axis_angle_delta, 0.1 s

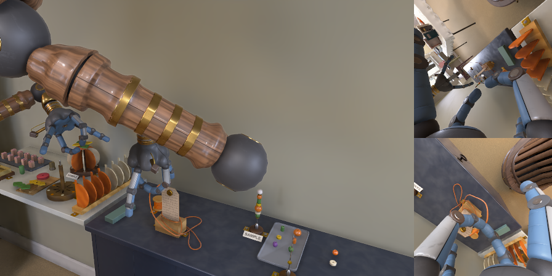R 490 -185 208, 8 0 -100, -10 100 -1, 0, tips 0 -6 164, 115 0 177, 0 8 165, -115 0 177. L 509 172 266, -6 -78 -62, -16 62 -76, 18, tips 0 19 163, 146 0 157, 0 -19 163, -146 0 158. Base. Camera -229 -818 746, 80 49 -35, 53 -85 3

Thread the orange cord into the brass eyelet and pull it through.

right position: 0.0 6.1 -0.4; rotation: 0.17 -0.98 0.14 1.6; thumb: 0.0 1.9 -1.8; index: 0.1 0.0 0.0; middle: 0.0 -2.8 -2.6; ring: -0.1 0.0 0.1
left position: 0.0 0.0 0.0; rotation: -0.81 -0.53 0.26 0.1; gripper: 1.8; thumb: 0.0 0.0 0.0; index: 0.0 0.0 0.0; middle: 0.0 0.0 0.0; ring: -0.1 0.0 0.0
base: 0.0 0.0 0.0
